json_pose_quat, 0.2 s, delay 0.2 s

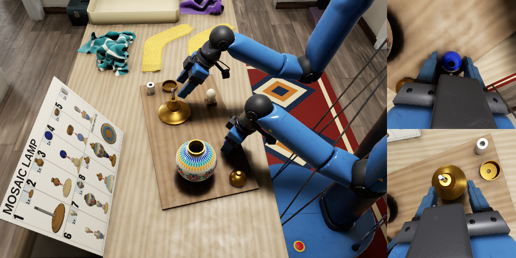R 558 -210 125, 56 2 -83, 3 -100 0, 64. L 403 -31 32, 23 -18 -96, -63 -78 0, 56. Base. Camera 545 563 848, -2 -63 -78, -100 4 0
{"right": {"position": [0.558, -0.210, 0.125], "rotation": [0.005, -0.957, -0.014, -0.291], "gripper": 0.064}, "left": {"position": [0.403, -0.031, 0.032], "rotation": [0.049, 0.932, -0.331, 0.139], "gripper": 0.056}, "base": [0.000, 0.000, 0.000]}

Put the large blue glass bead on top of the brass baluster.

{"right": {"position": [0.536, -0.292, 0.133], "rotation": [-0.017, -0.965, 0.066, -0.254]}, "left": {"position": [0.404, -0.032, 0.027], "rotation": [0.049, 0.932, -0.332, 0.141], "gripper": 0.016}}
